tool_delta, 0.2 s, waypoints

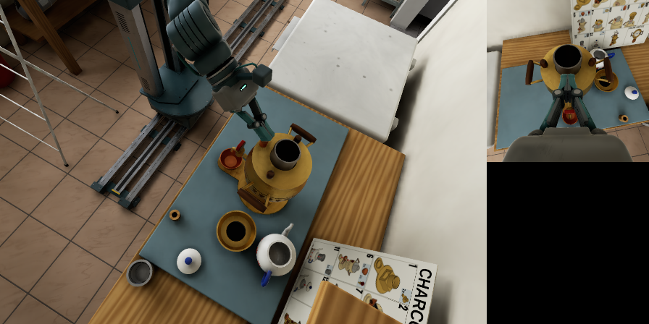R 95 439 256, 63 62 -47, -60 0 -80, 0. Camera 718, 10 91 39, 99 -11 0

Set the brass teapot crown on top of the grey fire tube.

R502500483500500500524
